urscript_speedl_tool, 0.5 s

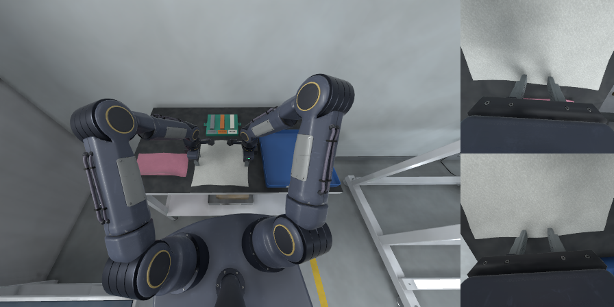R 85 697 427, 0 100 0, 1 0 100, 42. L -173 698 431, 0 100 0, -1 0 -100, 42. Base. Camera 1474, 0 83 56, 100 0 0

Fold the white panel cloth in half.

speedl(in_tool([0.000, 0.000, 0.012, -0.01, -0.02, 0.00]), a=5) # right
rq_move(180) # right
speedl(in_tool([-0.001, 0.001, 0.010, 0.02, 0.00, -0.02]), a=5) # left
rq_move(180) # left
set_base([0.000, 0.000, 0.000])
